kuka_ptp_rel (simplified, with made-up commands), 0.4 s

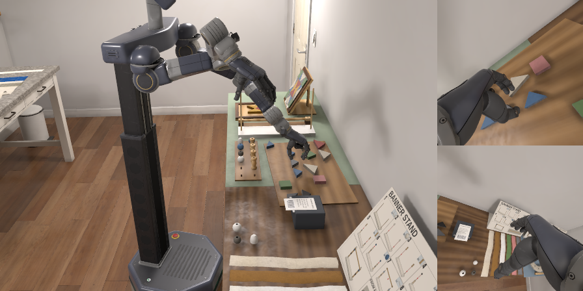R joints -8 107 63 75 -64 -101 -55, 545 -404 537, 3 0 -100, 100 -9 3, 96, tips 15 -12 123, 21 106 124, 4 106 125, -13 107 122, -28 104 102. L joints 9 61 -89 52 28 -64 83, 633 73 83, -1 1 -100, -93 -36 1, 36, tips 15 -21 124, 24 -73 125, 6 -72 125, -10 -40 66, -21 -39 59. Torso joints 758. Base. Camera 823 -1611 1009, -28 84 -46, 95 30 -4

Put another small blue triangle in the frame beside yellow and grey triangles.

R: PTP_REL {A1 -0.08, A2 0.02, A3 -0.07, A4 0.11, A5 -0.04, A6 -0.05, A7 -0.03}
L: PTP_REL {A1 -8.33, A2 -1.25, A3 1.07, A4 -11.01, A5 0.55, A6 4.85, A7 1.20}
L: GRIP(36.7)
